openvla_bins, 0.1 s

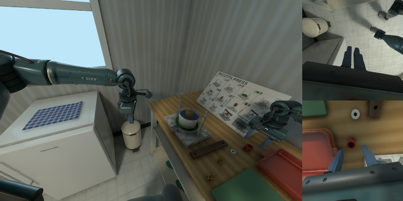R 518 202 507, 0 82 57, -50 -49 71, 50. L -93 93 482, 0 82 57, -1 57 -82, 8. Base. Head 10 34. Camera 1393, 0 -83 -56

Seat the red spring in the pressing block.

128 135 132 128 128 128 117 128 128 128 128 128 128 21 128 128 128 128 128
